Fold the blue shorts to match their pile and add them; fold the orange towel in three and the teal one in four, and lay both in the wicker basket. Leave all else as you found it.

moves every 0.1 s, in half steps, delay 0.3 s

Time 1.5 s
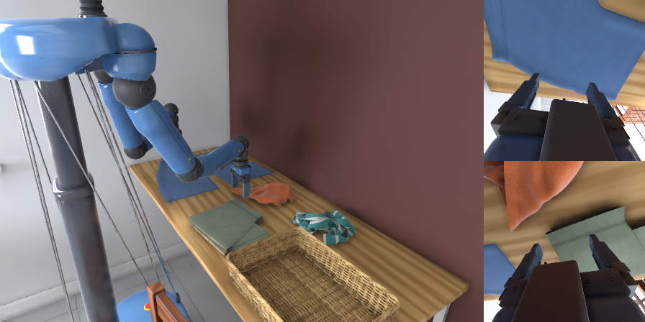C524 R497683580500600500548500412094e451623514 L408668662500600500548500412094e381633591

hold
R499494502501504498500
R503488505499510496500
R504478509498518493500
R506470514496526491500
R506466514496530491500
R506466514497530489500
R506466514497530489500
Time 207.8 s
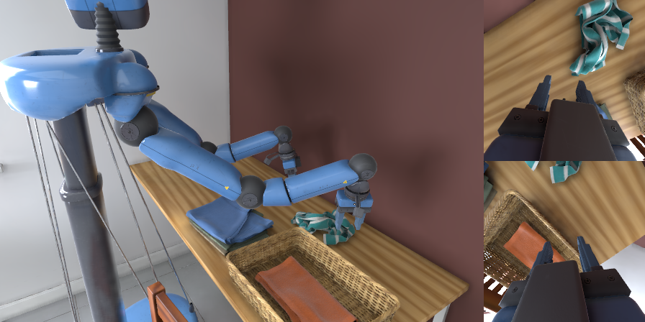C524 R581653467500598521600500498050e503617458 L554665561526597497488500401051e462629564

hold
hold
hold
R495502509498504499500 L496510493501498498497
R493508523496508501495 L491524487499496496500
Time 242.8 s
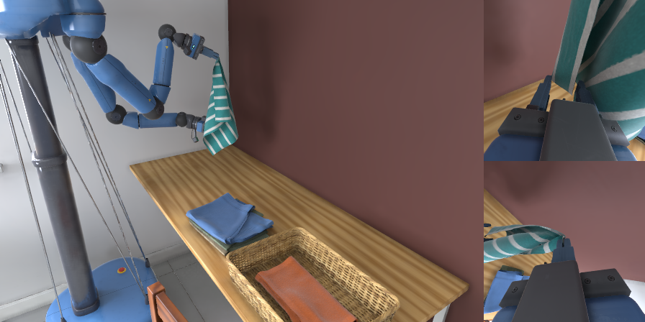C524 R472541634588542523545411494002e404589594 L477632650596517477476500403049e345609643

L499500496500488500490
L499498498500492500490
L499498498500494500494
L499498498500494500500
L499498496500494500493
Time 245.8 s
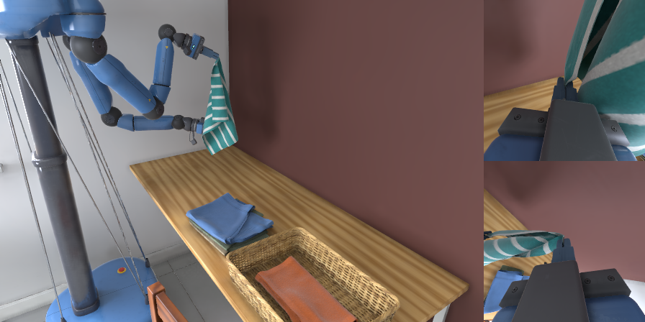C524 R472541634588542523545411494002e404589594 L477632649598517493493500400005e341610639

hold
hold
hold
hold
hold
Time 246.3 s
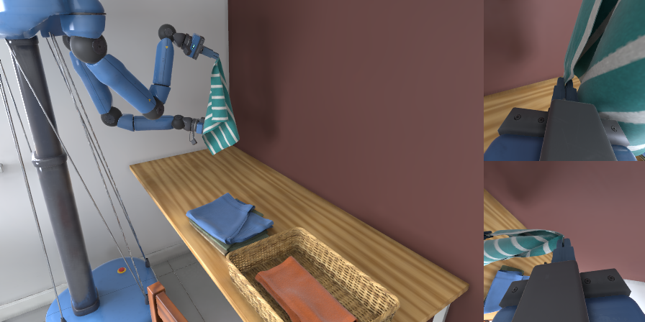C524 R472541634588542523545411494002e404589594 L477632649598517493493500400005e341610639

hold
hold
hold
hold
hold
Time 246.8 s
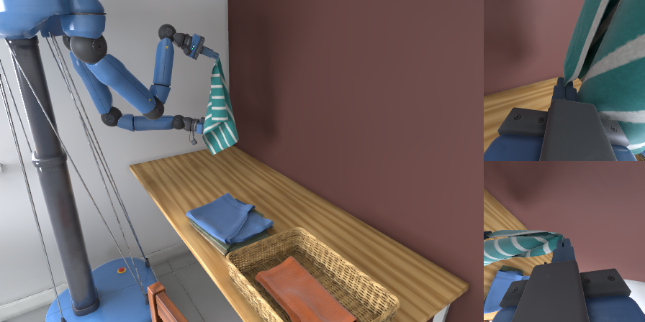C524 R472541634588542523545411494002e404589594 L477632649598517493493500400005e341610639

hold
hold
hold
hold
hold
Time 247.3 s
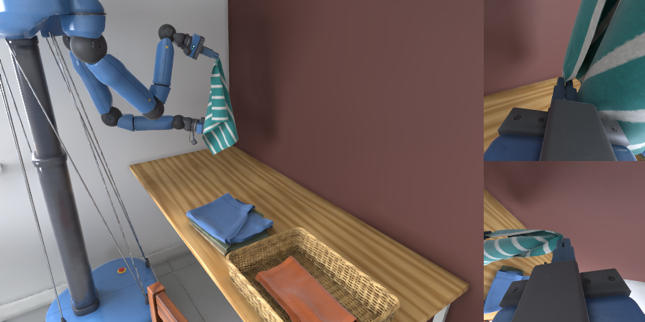C524 R472541634588542523545411494002e404589594 L477632649598517493493500400005e341610639

hold
hold
hold
hold
hold
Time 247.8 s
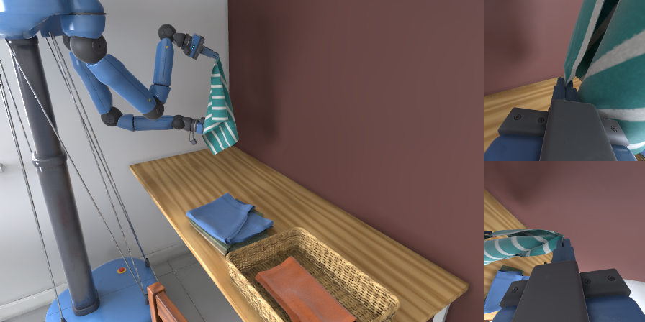C524 R472541634588542523545411494002e404589594 L477632649598517493493500400005e341610639

hold
hold
hold
hold
hold
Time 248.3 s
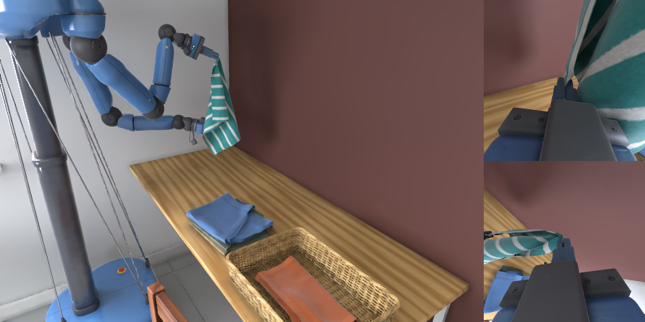C524 R472541634588542523545411494002e404589594 L477632649598517493493500400005e341610640

hold
hold
hold
hold
hold
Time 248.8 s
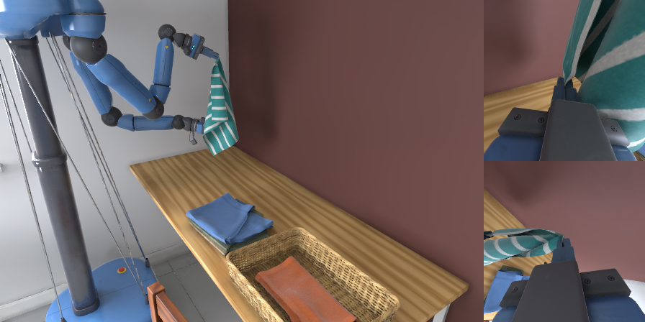C524 R472541634588542523545411494002e404589594 L477632649598517493493500400005e341610639

hold
hold
hold
hold
hold
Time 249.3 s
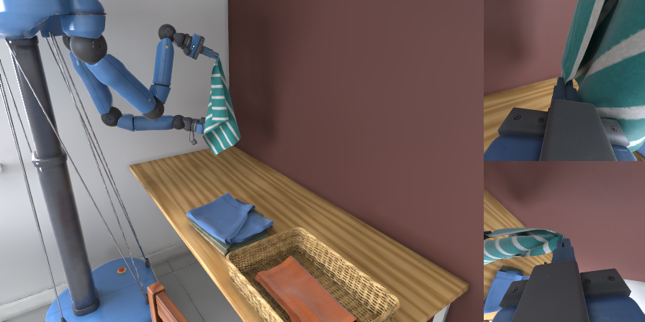C524 R472541634588542523545411494002e404589594 L477632649598517493493500400005e341610639

hold
hold
hold
hold
hold
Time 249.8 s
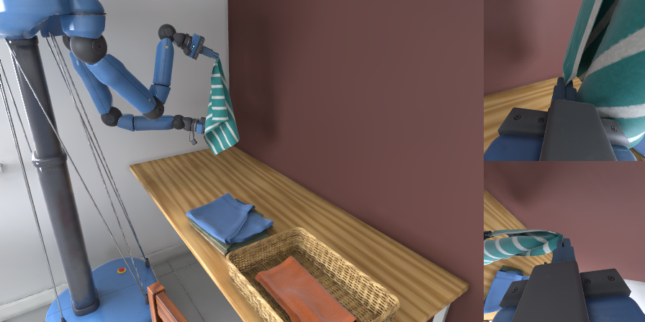C524 R472541634588542523545411494002e404589594 L477632649598517493493500400005e341610640

hold
hold
hold
hold
hold
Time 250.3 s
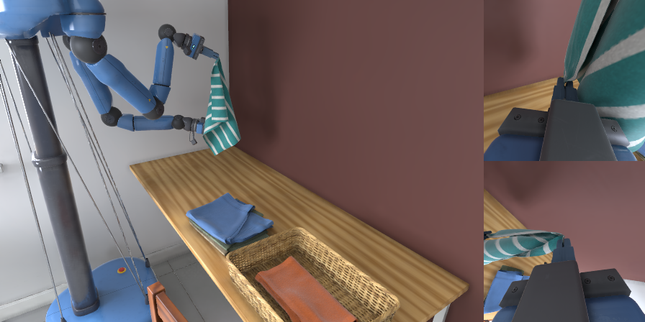C524 R472541634588542523545411494002e404589594 L477632649598517493493500400005e341610639

hold
hold
hold
hold
hold
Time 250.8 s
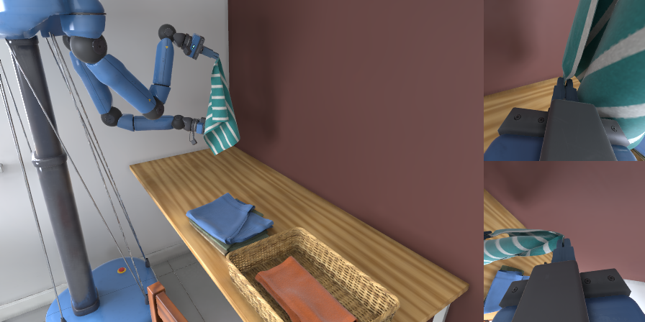C524 R472541634588542523545411494002e404589594 L477632649598517493493500400005e341610639

L493494509501504502500
R498502499499498502500 L485490517502510507500
R498504499 L475484524502516509500
R499506498499498504500 L468480531501520511500
R497510497496498505500 L465478534503520511500
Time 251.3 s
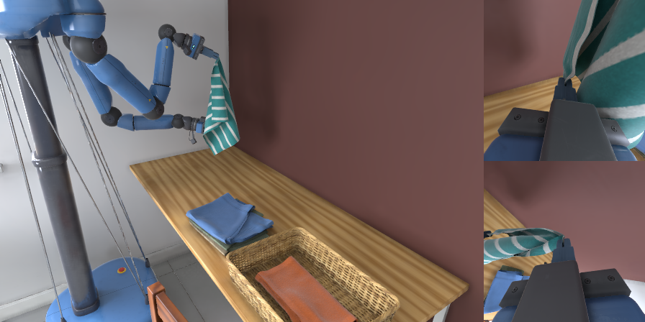C524 R472541634587543524545411495002e404589594 L475631650597520489489501401002e340611640

R497514497497498503500 L465480534503522511500
R497516495497498503500 L464482533502522513500
R497518495496498505500 L464480533504522514500
R495520495496496507500 L464484533508520515500
R496524493496494507500 L464486533514518516500
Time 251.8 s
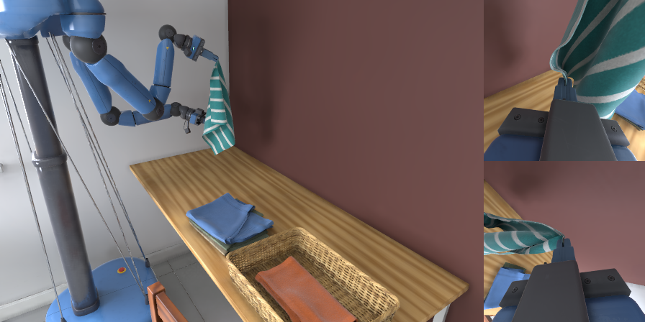C524 R472544634585547524549413498002e404590592 L466626660591531471470500405002e339611645

R494528492496494507500 L461486535517516515500
R494532490495496509500 L461486537517514515500
R493536488495496509500 L459488536518514518500
R491538487495496509500 L459488534518516518500
R491542487493496509500 L459488534516516517500
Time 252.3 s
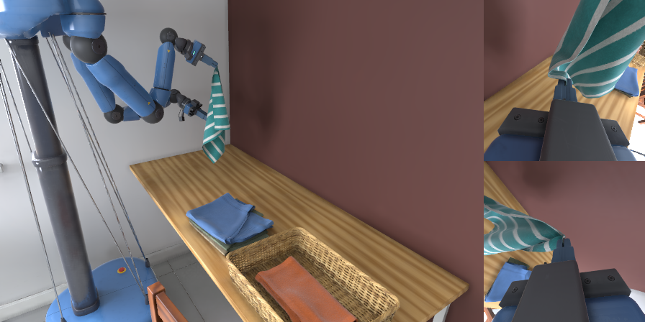C524 R471552632580554526555416504002e404593589 L455622669580548462454506411002e341609650

R491546489493494509500 L459490534516516517500
R491546487495494509500 L460492532517516515500
R491546487495494509500 L461492528518514516500
R491546487493494509500 L464494525518514516500
R491546489493494509500 L466496524518514516500
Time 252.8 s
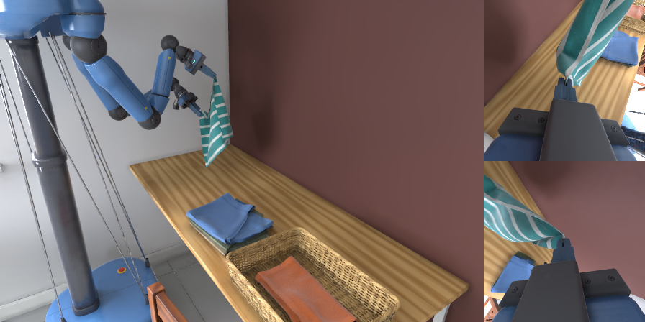C524 R468564628574561527561422511002e401598582 L443619679565565461440512421002e345607656

R490546491495494511500 L469496522521510512500
R490546491492494512500 L471498521526504510500
R490546491492494512500 L471500521526502510500
R488548490492494512500 L469500520526502510500
R488550490493492510500 L472498519527504508500
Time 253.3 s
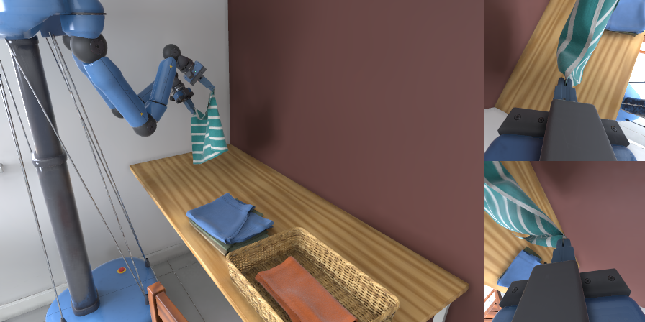C524 R466577626567570527567428519002e398602575 L434618686552580471431519430002e347606658

R488550490493492510500 L474498520527504508500
R490550491492494512500 L472498519527502508500
R490552491492494512500 L472498517527502508500
R488554490492492512500 L475498516527502508500
R488552490492492512500 L475498516527502508500
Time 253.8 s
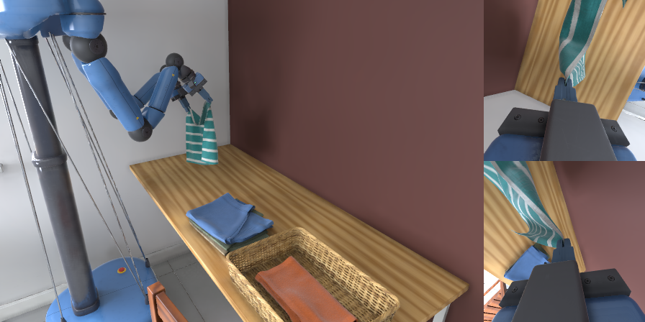C524 R463591623557578525573438528002e395606569 L426618692545589491428530438002e345607656

R488554490492494512500 L475500514527502508500
R488554492495494511500 L478498512527502508500
R488554492495492511500 L478498510527504508500
R490552493493492510500 L479498509525504507500
R491544493493494509500 L484498504521502506500
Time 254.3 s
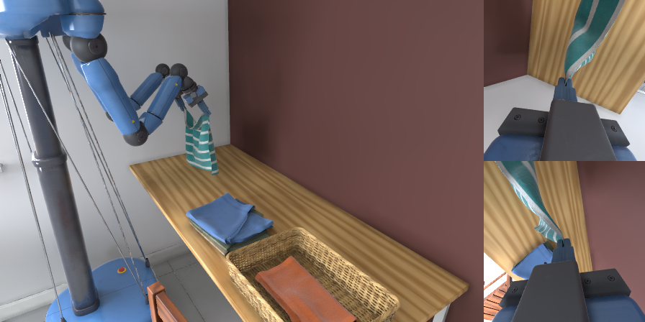C524 R460607621546586523577449537002e391608563 L419617696538591514424539448002e342609651

R493530496496496507500 L489498503515500504500
R497516497
L500500500502500501500
L500500500
hold
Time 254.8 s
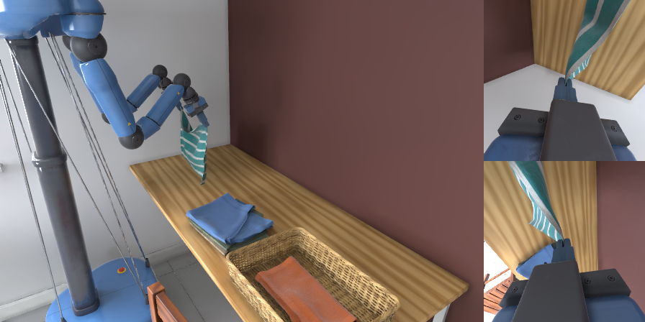C524 R458617619538590521579456543002e389610560 L415617697534590529421544456002e339610648

hold
hold
R498498499
hold
hold
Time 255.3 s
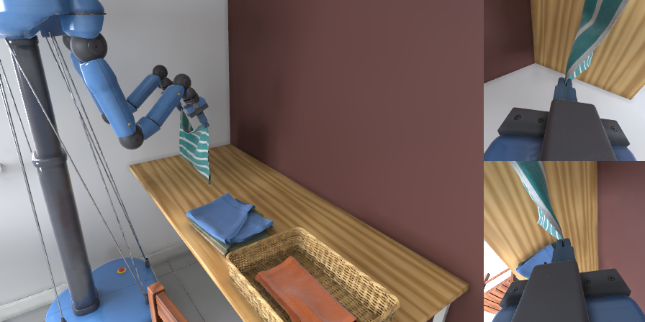C524 R458617619538590521579456543002e389610560 L415617697534590529421543457002e339610647

hold
hold
hold
hold
hold
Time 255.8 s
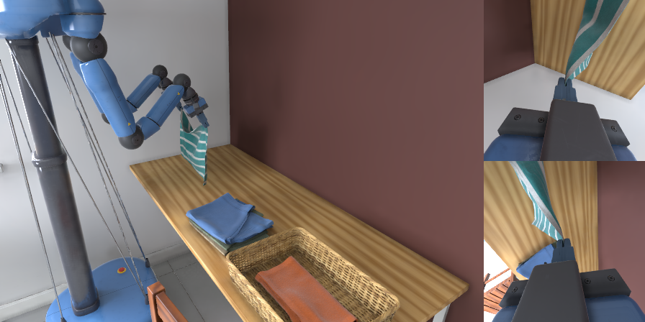C524 R458617619538590521579456543002e389610560 L415617697534590529421543456002e339610647

hold
hold
hold
hold
hold
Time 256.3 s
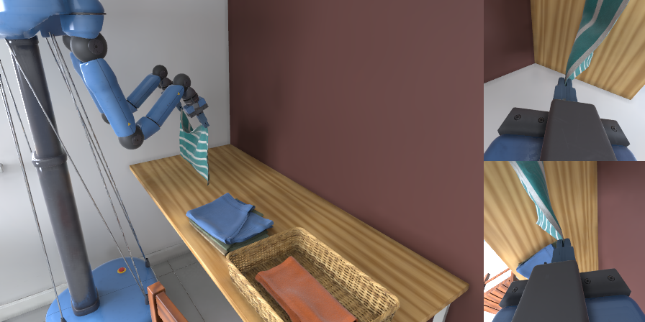C524 R458617619538590521579456543002e389610560 L415617697534590529421543456002e339610647

hold
hold
hold
hold
hold
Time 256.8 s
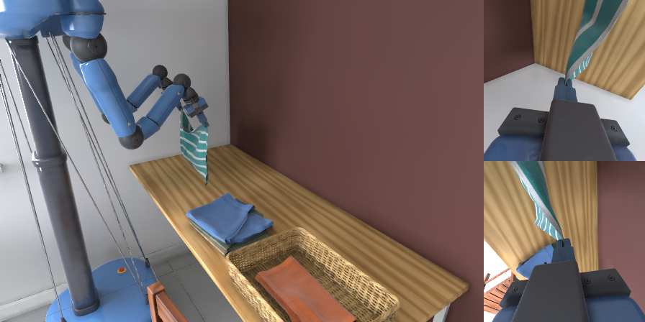C524 R458617619538590521579456543002e389610560 L415617697534590529421543456002e339610647

hold
hold
hold
hold
hold
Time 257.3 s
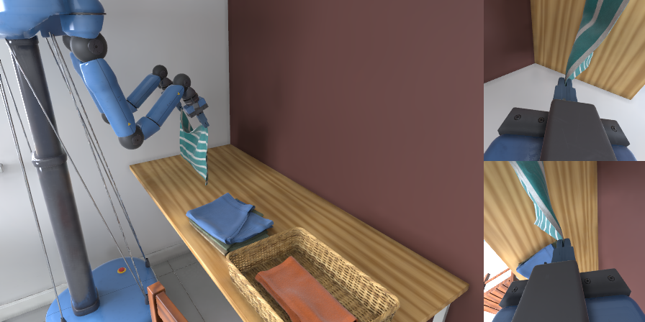C524 R458617619538590521579456543002e389610560 L415617697534590529421543456002e339610647

hold
R493498494 L490500497501502498500
R485498487501500498500 L481500495501502496500
R477498479502500494500 L472500490502500494500
R470498473504500495500 L464502488504500495500
R467500470504500495500 L460504487504500493500
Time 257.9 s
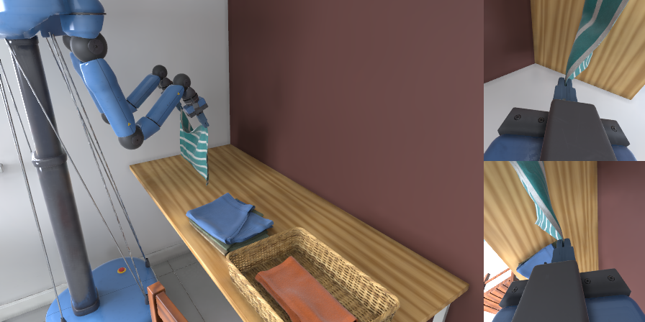C524 R457617618539590521579456543002e388610558 L414617697535589529421544457002e336611646

R469502470502500494500 L461506485502502492500
R470502473502500494500 L463508485502502494500
R470504473504500495500 L465510486502500494500
R470506473503500497500 L465512484
R470506473501500498500 L464512481503500497500
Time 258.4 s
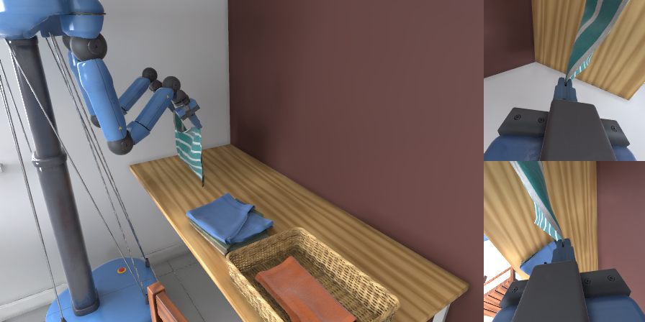C524 R449617611544587524576450542002e378613549 L404618693540586530424550459002e324613639

R470510473501500498500 L464514481
R472514475501500498500 L467516484501500498500
R478520481 L476524489
R488528490 L487532494
R504534501499500504500 L502536501499500504500
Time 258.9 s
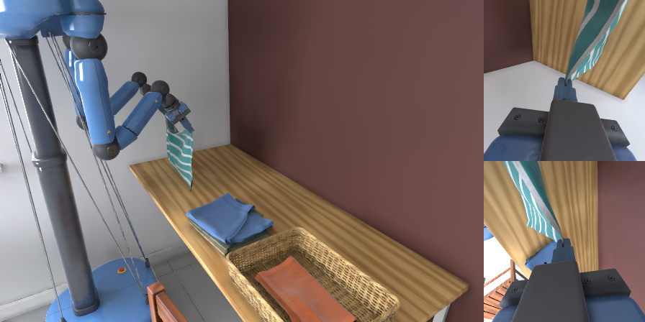C524 R440619603546585525574447541002e368613538 L394622689543585532426553459002e311613630

R516536509496500507500 L516536509498500508500
R525534513496500507500 L523534513496500507500
R527532514496500507500 L525530515496500507500
R525528513495500509500 L525528513496500507500
R525526513495500509500 L525526513496500507500
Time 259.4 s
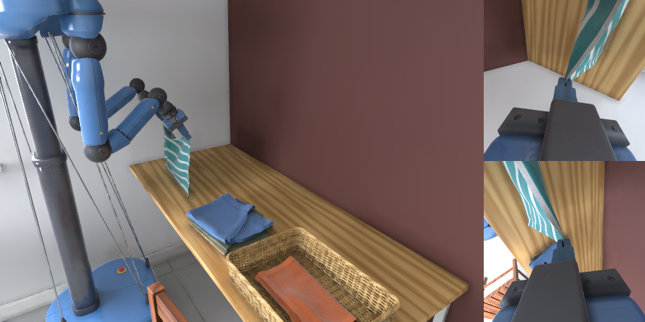C524 R440628603544587524576450541002e367613537 L393631688540586531424550458002e310613630

R527524514496500507500 L525522513495500509500
R529522516496500507500 L527522514495500509500
R529522516495500509500 L529522514496500507500
R529524514495500509500 L527522516496502507500
R529524514496498507500 L527522516496502507500
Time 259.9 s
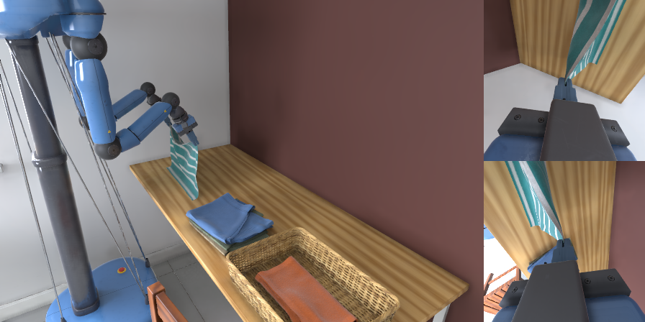C524 R448636607537591520580458543002e374613545 L401639693533591527421542456002e320613637

R527524516496498507500 L525524513496500507500
R527524516496500507500 L525524513496500507500
R527526514496500507500 L525524513496500507500
R525526513496500507500 L525526513498500508500
R525526513496500505500 L525526513498500508500
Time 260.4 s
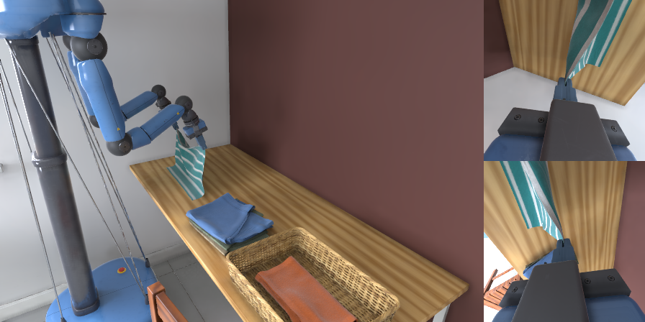C524 R456643611530594517582466545002e383612552 L408646697527594522418534455002e329612643

R527526514496500505500 L525526513496500505500
R527528514496500507500 L525526513496500505500
R525528513496500507500 L523526513496500507500
R525528515498500506500 L523526513496500507500
R525528515499500504500 L525526513
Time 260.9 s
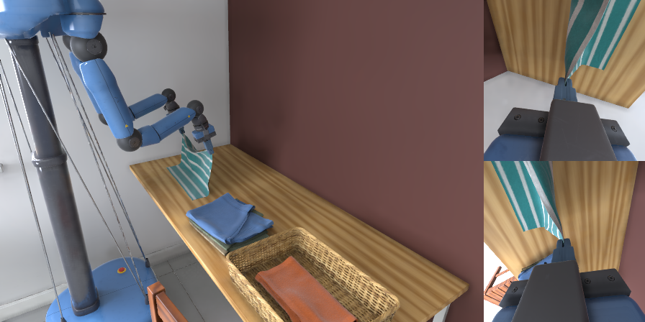C524 R464650615524596513584473547002e391610558 L416653701520596519416527454002e338610648

R525528513497500503500 L525528513499500504500
R525528513497500503500 L523528513499500504500
R525528513499500504500 L523528513497500503500
R523528513 L523528513
R523530513499500502500 L523528513499500502500
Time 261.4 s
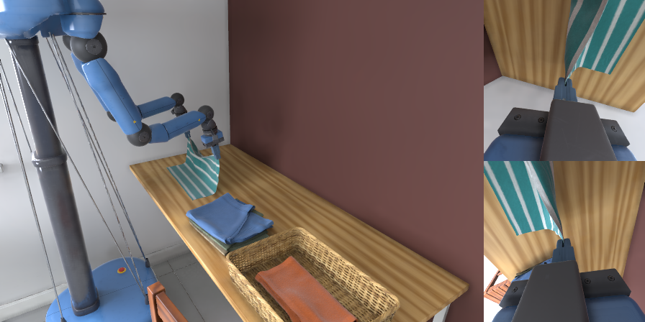C524 R471659620519598510585479547002e399606564 L423661705515597517414522453002e347607653

R523530513499500504500 L523530513499500502500
R523528513 L521528512499500502500
R518522509498500501500 L516522509499500502500
R511516505 L511516505499500502500
R505508504 L506506502
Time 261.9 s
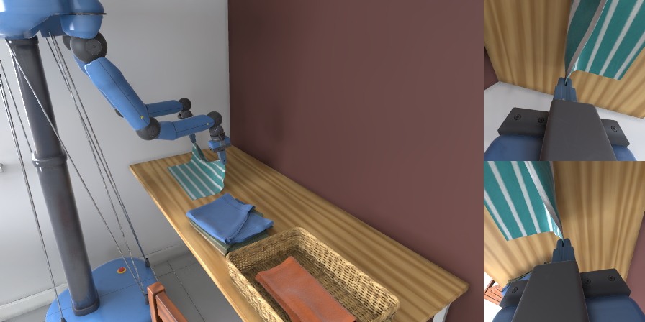C524 R478667623516598509586482547002e407601569 L429670708513598515414519453002e355603658

L500500500
hold
hold
hold
hold
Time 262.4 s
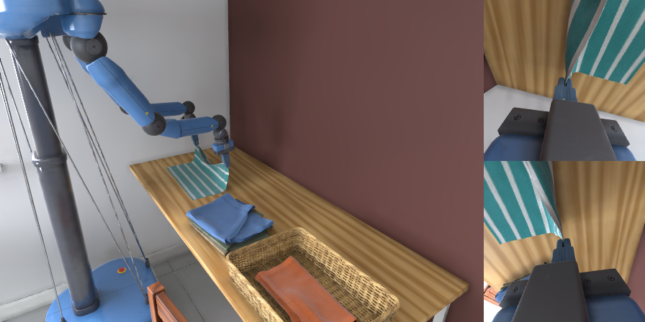C524 R481671625516598508586482548002e409599571 L432673710512598515414518452002e357601659

hold
R491500495502500499500 L492500498501502498500
R484498489504500495500 L485500494502502494500
R476498483505500489500 L476500489503500490500
R469498479508500488500 L470498487506500487500
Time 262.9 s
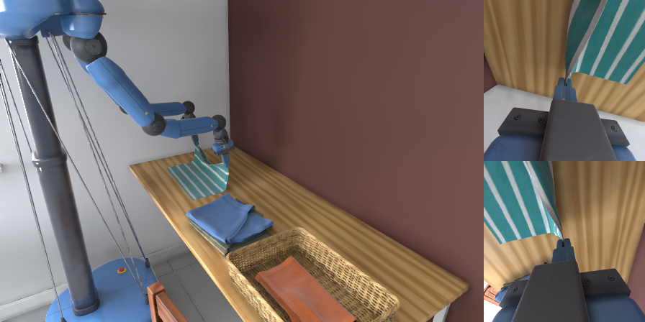C524 R480671624516598509586482547002e408600570 L431673710513598515414519453002e356602659

R465500476508500486500 L468498489506500485500
R467500476508500486500 L466498486506500485500
R467500478506500487500 L468500487506500487500
R467502478505500489500 L470504487506500487500
R466508480505500489500 L471508486505502489500
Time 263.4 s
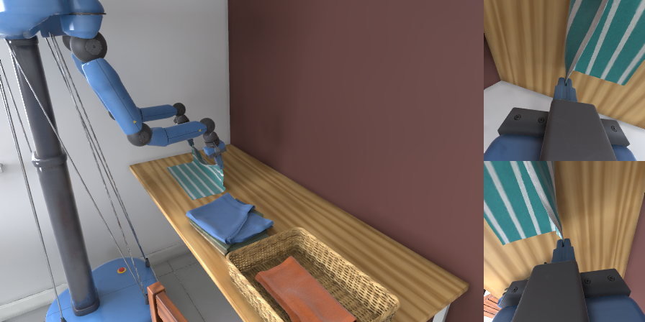C524 R472670619528595516583468546002e393609560 L423673706525595520417531454002e342609651

R468512481507500490500 L469510485505502489500
R468514481507500491500 L471512486505500489500
R468516481505500491500 L471516486505500489500
R468518481505500489500 L471516486505500489500
R469520483505500489500 L473516486503500488500
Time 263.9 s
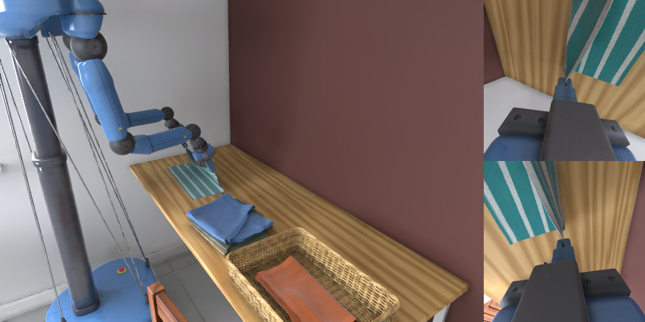C524 R463673613537591521580458544002e380613549 L415675702535590524420542457002e329612643

R469520483505500491500 L473520486503500490500
R471522484505500491500 L472522488505502491500
R471526484505500491500 L473524486505502491500
R473528484505500491500 L475524487505500491500
R475528485507500491500 L477526487505500491500
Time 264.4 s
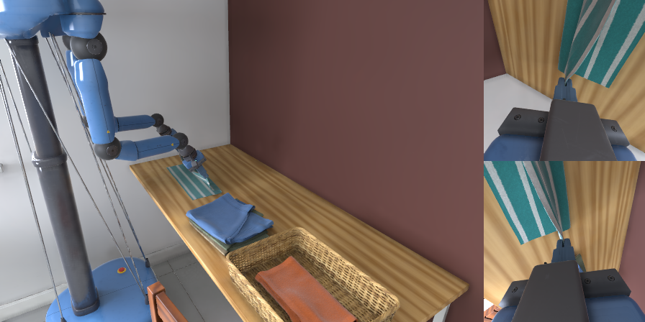C524 R454678608545586525575449541002e370613540 L407680698544586527425552459002e319613636

R475530485506500493500 L479528488503500490500
R477530487504500493500 L476528489502502492500
R479532488505500491500 L478528490502502492500
R478534490504500493500 L480530488502500492500
R478534490504500493500 L484530491504500493500
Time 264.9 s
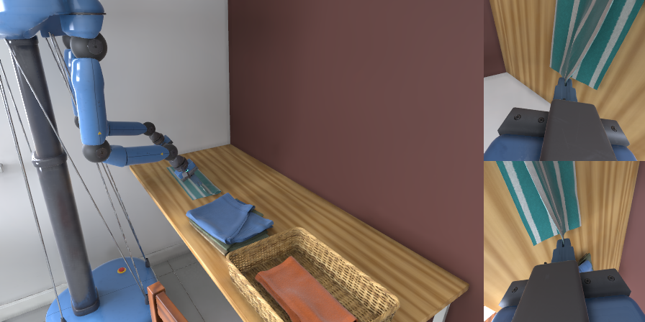C524 R447687604551581528571441539002e363613534 L400688695551581530429559461002e312613630

R484536491504500493500 L484534491504502493500
R486538492502500494500 L486534492502500492500
R491530495501500496500 L491528495502500494500
R495520496 L494522498
R497510497
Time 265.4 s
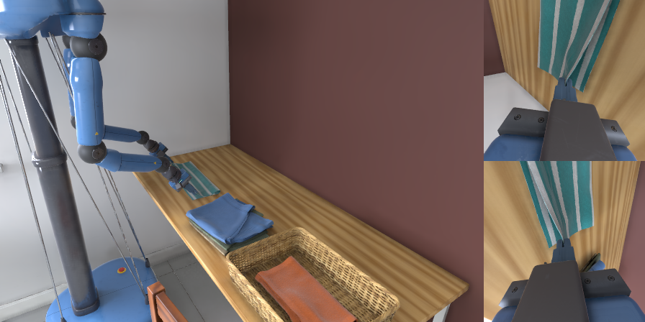C524 R442697601557576531567435537002e362612531 L396697692557576532433565463002e310613628

L500502500
R500500500501500498500
hold
hold
hold
